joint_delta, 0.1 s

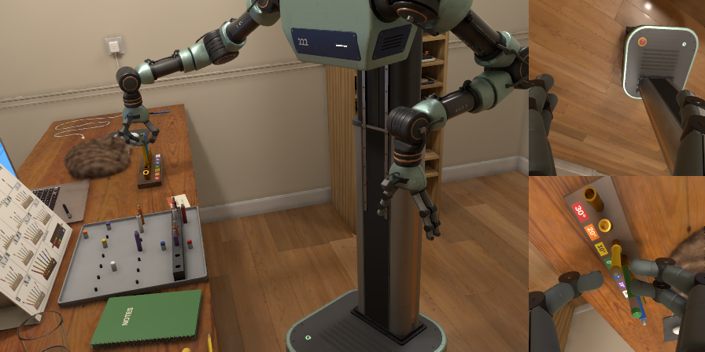R joints 0 60 72 51 -83 32, 375 -666 885, -7 -16 -98, 69 -72 7, 25, tips 0 -22 130, 12 20 131, -12 20 130. L joints -57 14 141 8 -83 101, 130 259 841, 0 0 -100, 0 -100 0, 126, tips 0 75 145, 12 -74 147, -12 -74 147. Torso joints 788. Base. Camera 960 909 1429, -52 -76 -40, -80 60 -9

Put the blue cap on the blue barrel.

R491521574526459590499t500502500i500498500m500498500 L501501500501500501500 B500500500
